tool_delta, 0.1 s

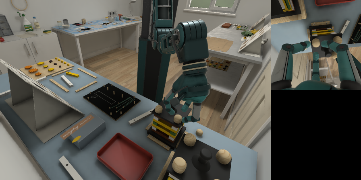R 161 328 333, -1 99 12, -30 -12 95, 35, tips 0 -26 152, 23 13 152, -22 13 153. Base. Camera 501, 2 58 81, 100 -3 0

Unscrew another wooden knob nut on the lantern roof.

R500500500500500500497t500505500i496498500m505498500 B500500500
